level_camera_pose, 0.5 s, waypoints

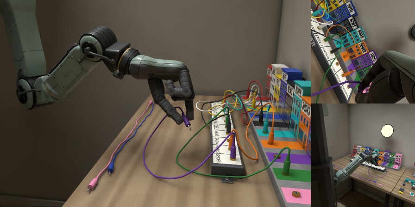R 64 211 633, 36 83 -43, 93 -35 12, 0, tips 18 43 148, 21 69 151, 8 54 76, -13 52 68. Base. Camera 330, 0 28 96, 100 1 0
R516553408536583457593465512000t500500500i500500500m500500500r500500500 B500500500

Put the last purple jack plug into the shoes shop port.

R532547404531594485589466470000t502515495i503485495r500500499
